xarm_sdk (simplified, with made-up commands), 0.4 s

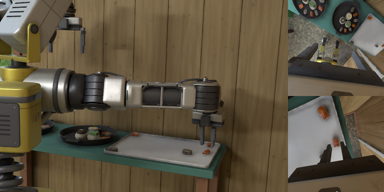R 379 -574 49, 11 -4 -99, -37 -93 0, 29. L 402 -31 372, 0 0 -100, 0 -100 0, 110. Base. Camera -944 -415 422, 99 6 -16, 7 -100 3
right.set_servo_cartesian([379.1, -574.1, 48.7, -179.8, -6.6, -21.7])
right.set_gripper_position(225)
left.set_servo_cartesian([402.2, -30.8, 372.1, 179.9, 0.0, 0.1])
left.set_gripper_position(850)
base.move(0.0, 0.0, 0.0)

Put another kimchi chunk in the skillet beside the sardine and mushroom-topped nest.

right.set_servo_cartesian([379.5, -573.1, 46.5, -179.9, -6.7, -21.8])
left.set_servo_cartesian([401.9, -31.0, 372.1, 179.9, 0.0, 0.1])
base.move(-0.1, 0.0, 0.0)
